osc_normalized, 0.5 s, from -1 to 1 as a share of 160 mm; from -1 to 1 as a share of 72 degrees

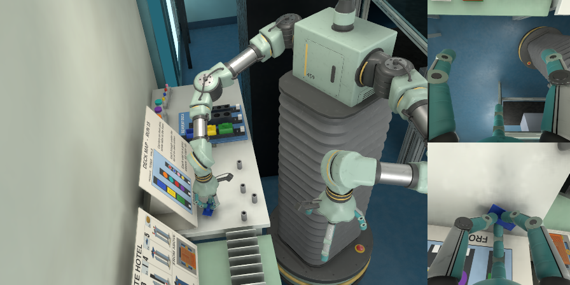R 572 -68 30, 0 0 -100, 78 63 0, 9, tips 0 -11 145, 12 6 146, -11 6 146. L 456 383 269, 0 0 -100, 0 -100 0, 142, tips 0 82 147, 71 -41 147, -71 -41 147. Base. Camera 962 723 1136, -36 -64 -67, -81 57 -11

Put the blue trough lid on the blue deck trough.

[-0.188, -0.381, 0.438, 0.007, 0.012, -0.174, 1.00, 0.000, 0.000, 0.000, 0.001, 0.002, 0.007, 0.000, 0.000, 0.000, -0.001, -0.002, 0.001, 0.000, 0.000, 0.000, -1.00, 0.000, 0.000, 0.000, 0.000, 0.000, 0.000, 0.000, 0.000, 0.000, 0.000, 0.000, 0.000]
